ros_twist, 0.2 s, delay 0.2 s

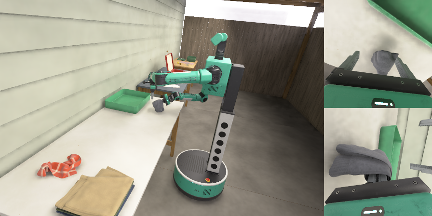R 568 -12 89, 83 32 -45, 36 28 89, 4. L 619 50 177, -1 0 -100, 36 -93 0, 100. Base. Camera 76 1769 845, 22 -89 -40, -95 -28 10

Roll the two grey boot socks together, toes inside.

right_twist: {linear: {x: -0.018, y: 0.049, z: -0.034}, angular: {x: -0.05, y: -0.02, z: 0.03}}
right_gripper: {position: 0.000}
left_twist: {linear: {x: 0.000, y: 0.000, z: 0.000}, angular: {x: 0.00, y: 0.00, z: 0.00}}
left_gripper: {position: 0.100}
cmd_vel: {linear: {x: 0.000, y: 0.000}, angular: {z: 0.00}}
